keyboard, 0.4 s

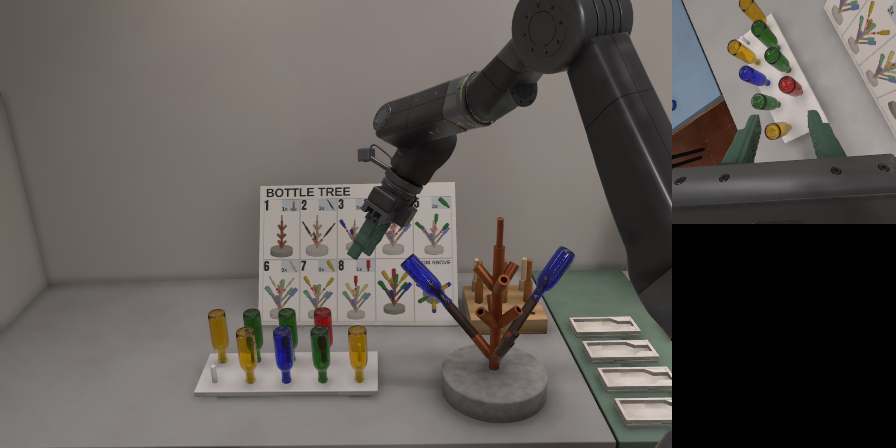R 21 474 1054, -53 85 -4, 41 30 86, 50. Base. Camera 712, -2 37 93, 100 5 0

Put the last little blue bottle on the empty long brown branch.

> a70 f45 s39 i12 q11 l2
